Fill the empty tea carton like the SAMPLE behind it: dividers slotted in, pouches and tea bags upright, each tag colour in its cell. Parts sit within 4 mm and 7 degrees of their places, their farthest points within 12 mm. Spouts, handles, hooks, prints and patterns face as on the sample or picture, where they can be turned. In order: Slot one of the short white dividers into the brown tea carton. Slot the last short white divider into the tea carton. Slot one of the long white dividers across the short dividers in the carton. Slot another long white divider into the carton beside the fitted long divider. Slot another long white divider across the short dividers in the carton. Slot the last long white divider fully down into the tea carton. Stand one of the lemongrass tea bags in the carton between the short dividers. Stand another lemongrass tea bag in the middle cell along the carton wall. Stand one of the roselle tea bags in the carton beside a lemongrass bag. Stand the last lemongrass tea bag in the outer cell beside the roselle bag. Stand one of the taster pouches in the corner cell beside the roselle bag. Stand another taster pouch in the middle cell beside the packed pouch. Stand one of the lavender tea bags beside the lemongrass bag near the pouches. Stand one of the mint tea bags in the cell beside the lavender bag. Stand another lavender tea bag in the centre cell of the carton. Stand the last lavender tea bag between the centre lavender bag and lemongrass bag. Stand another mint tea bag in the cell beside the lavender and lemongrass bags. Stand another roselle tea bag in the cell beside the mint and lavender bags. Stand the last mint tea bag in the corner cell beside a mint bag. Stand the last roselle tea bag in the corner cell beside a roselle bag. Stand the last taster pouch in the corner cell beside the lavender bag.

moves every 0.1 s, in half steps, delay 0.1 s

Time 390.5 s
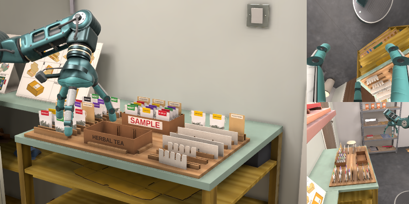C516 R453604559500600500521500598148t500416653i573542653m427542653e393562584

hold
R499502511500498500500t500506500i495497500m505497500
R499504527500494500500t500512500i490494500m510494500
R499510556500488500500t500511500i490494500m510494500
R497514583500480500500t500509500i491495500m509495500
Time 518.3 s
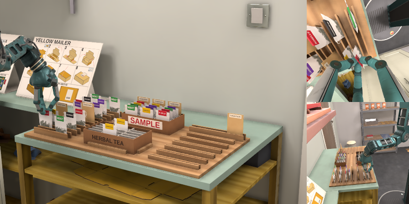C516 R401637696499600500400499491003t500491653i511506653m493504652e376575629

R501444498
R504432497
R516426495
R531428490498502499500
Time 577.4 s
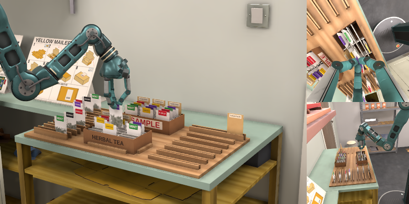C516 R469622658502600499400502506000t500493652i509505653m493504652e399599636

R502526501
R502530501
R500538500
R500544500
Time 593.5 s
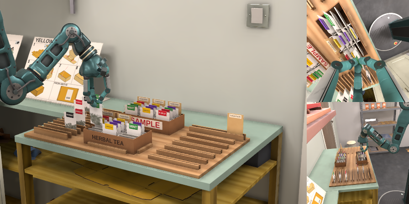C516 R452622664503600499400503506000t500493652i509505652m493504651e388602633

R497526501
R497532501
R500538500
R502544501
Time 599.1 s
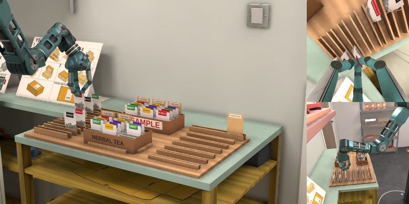C516 R428626731500600500400500509000t500492652i509505652m494503652e391587672

R501426498
R504432493
R511440483
R529462456
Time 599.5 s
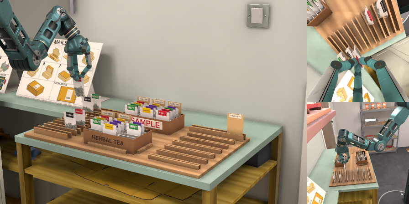C516 R429611730500600500400500509000t500492652i509505652m494503652e392584675

R544484428
R554498411
R557500406498498499500
R557500406
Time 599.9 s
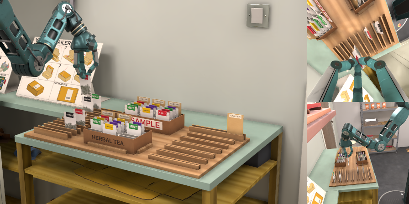C516 R439609712500600500400500509000t500492652i509505652m494503652e397590666

R557500406
R557500406
R557500406499500497500
R558500404
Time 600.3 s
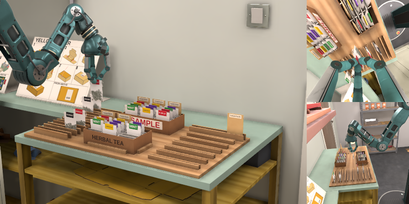C516 R452609691501600500400501508000t500492652i509505652m494503652e401594654

R558500404
R558500407498498499500
R557500406
R557500406
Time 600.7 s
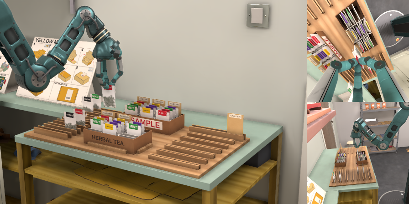C516 R465609671501600499400501507000t500492652i509505652m494503652e405595644

R557500406
R556500407499498497500
R553502413
R542518432
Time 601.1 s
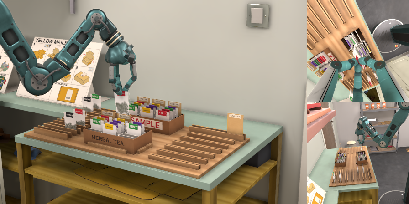C516 R477610651502600499400502506000t500492652i509505652m494503652e410595636

R527536455
R512552479
R503554495
R499538502
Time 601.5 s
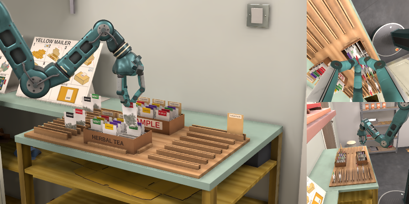C516 R480619644502600499400502506000t500492652i509505652m494503652e407597632

R499518502
hold
hold
hold
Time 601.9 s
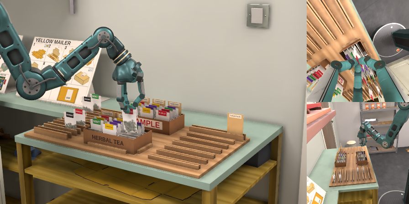C516 R480622644502600499400502506000t500492652i509505652m494503652e406597632

R500506500504500502500
R502512501507500504500
R502520501507500504500
R502528501
R500540500502498501500
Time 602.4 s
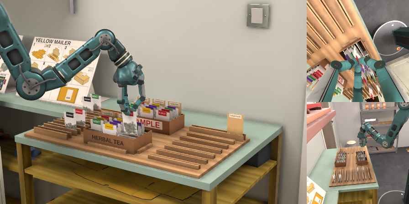C516 R481625645500600503400500506000t500492652i509505652m494503652e405598631

R499546502
R499544502
R502536501
R502524501t500504497i492496495m507496495
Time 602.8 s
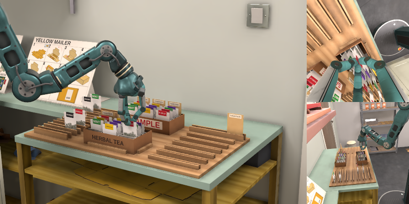C516 R481634645500600504400499505000t500492652i509505652m494503652e402599630

R500512500t500498499i498499498m500500498
Rt500494501i503502500m494503500
Rt500494502m494504501
Rt500494501i503502501m494504501
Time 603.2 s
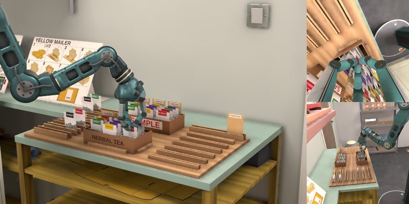C516 R481637645500600504400500505006t500489652i511506652m491505652e402599630

Rt500498501i501501501m497502501
Rt500499500
Rt500501500
Rm501500500
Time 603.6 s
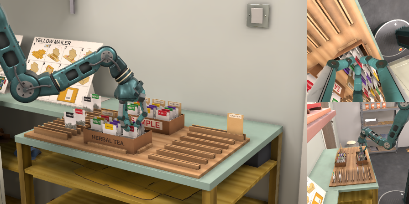C516 R481637645500600504400500505013t500485653i513507653m487508653e402599630

hold
R500498500
R500486500
R498470504t500498500i501501500m499501500
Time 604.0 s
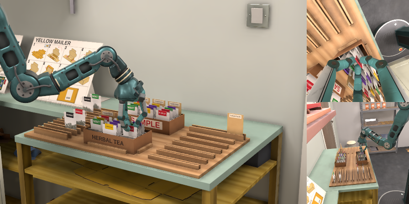C516 R481636645500600504400500505012t500486653i513507653m487507653e402599630

R493462521t500496500i503502500m497502500
R485462544
R475474571
R467488589
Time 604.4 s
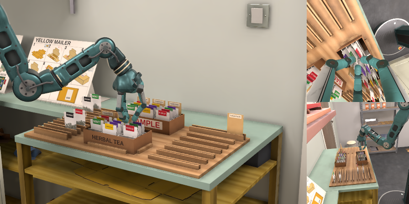C516 R478628651500600504400500506018t500482653i515509653m485509653e403598634

R465494597498500499500
R465496597
R465496597
R465496597
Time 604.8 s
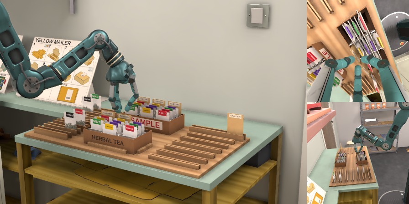C516 R471627672501600502400501505019t500482653i516509653m485509653e402597642

R465496597499500502500
R465496597
R466494598
R465494597500498500500
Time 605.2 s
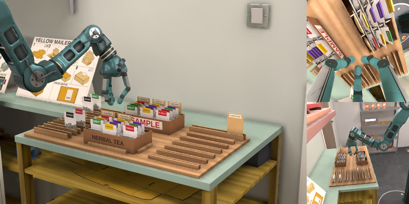C516 R463626694500600502400500506019t500482653i516509653m484509653e402594652

R465494597
R465494597
R465494597500500500500
R465496597
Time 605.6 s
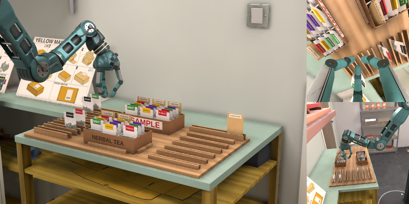C516 R455625715500600501400500505019t500482653i516509653m484509653e402588665

R465496597
R465494597500500500500
R466494595
R467494594
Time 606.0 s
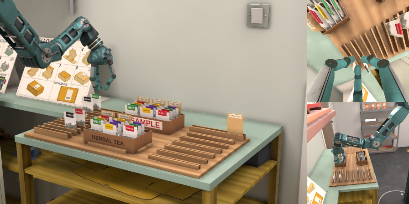C516 R447624736500600500400500505019t500482653i516509653m484509653e401577680

R473496579500498500500
R479496559
R486498533
R494500515
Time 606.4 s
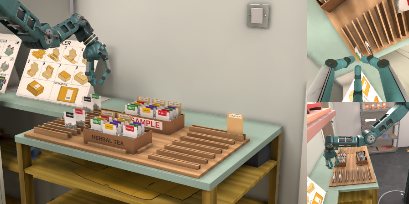C516 R442623751500600500400500504019t500482653i516509653m484509653e400566691

hold
R500500500
hold
hold
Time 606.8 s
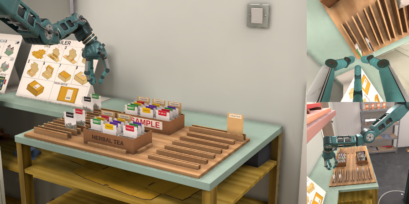C516 R441623752500600500400500504019t500482653i516509653m484509653e400565691

R500502500
R501508498e502506501
R501514498e502514501
R500512500e502512501
Re501504503
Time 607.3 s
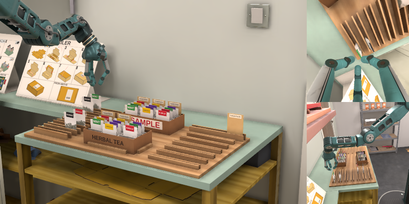C516 R441625752500600500400500504019t500482653i516509653m484509653e400567691

hold
hold
R501514498
R501530498
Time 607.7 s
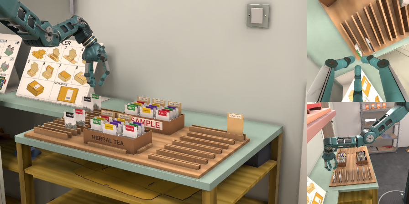C516 R441626752500600500400500504019t500482653i516509653m484509653e400567691

R500542500499502502500
R499546502t500503500i497498500m503498500
R500538500t500506500i495497500m505497500
R500528500i495497500
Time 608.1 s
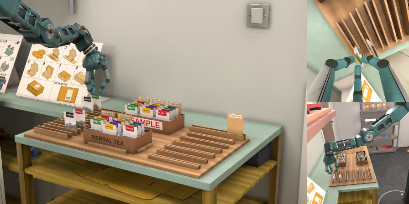C516 R441636752499600500400499505014t500485653i514508653m487508653e401564693

Rt500506500i494497500m505497500
R500502500t500506500i494497500m505497500
Rt500506499i498499499m505497499
Rt500500499m506496499
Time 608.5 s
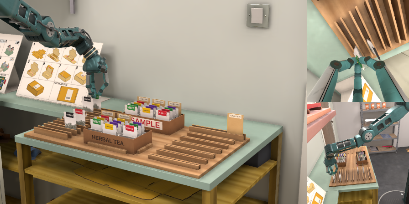C516 R441637752500600500400500505004t500491653i510506654m491505653e401563693

Rt500503498i492496496m505497497
Rt500506497i487493493m507496495
Rt500510495i485491492m511494492
R500500500
